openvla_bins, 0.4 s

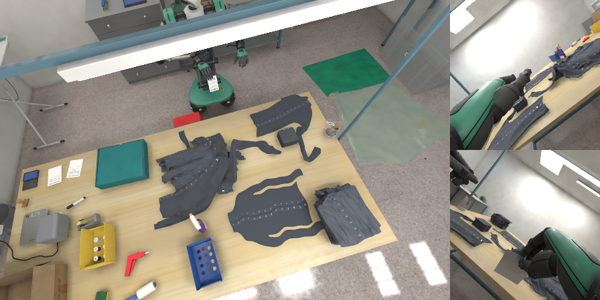R -110 -573 1652, 43 82 37, 35 23 -91, 0, tips 14 43 124, 20 54 125, 3 53 124, -12 49 121, -27 52 110. L 125 -654 1659, 11 88 46, -2 -46 89, 0, tips 64 -96 80, 23 -80 105, 5 -84 111, -13 -78 105, -31 -68 91. Base. Camera 1450, -8 -44 -90

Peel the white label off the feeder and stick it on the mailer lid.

128 128 128 128 128 128 0 128 128 128 128 128 128 128 128 128 128 128 128 128 128 128 128 128 128 128 128 128 0 128 128 128 128 128 128 128 128 128 128 128 128 128 128 128 128 51 128
